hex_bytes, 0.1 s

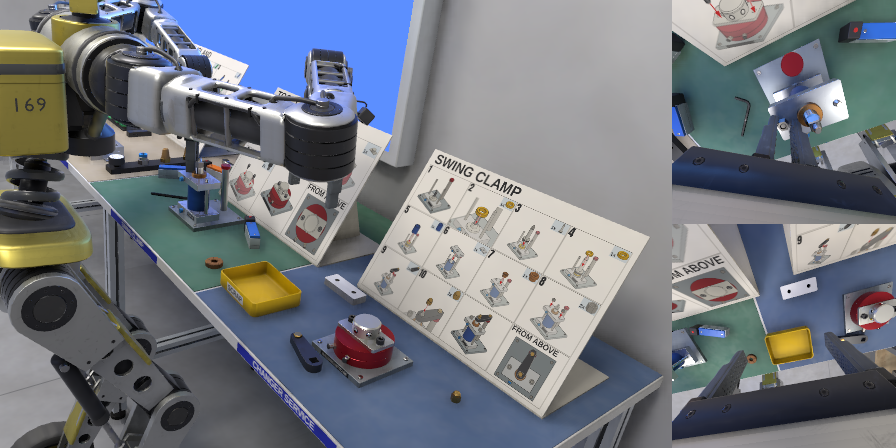R 4 370 1001, 0 100 0, 59 0 -81, 108. L -266 453 1287, 1 100 0, 2 0 -100, 18. Base. Camera 567, 5 40 92, 99 -12 0

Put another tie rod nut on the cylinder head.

8008008008008008000548117EC74D800800800D5F800800800
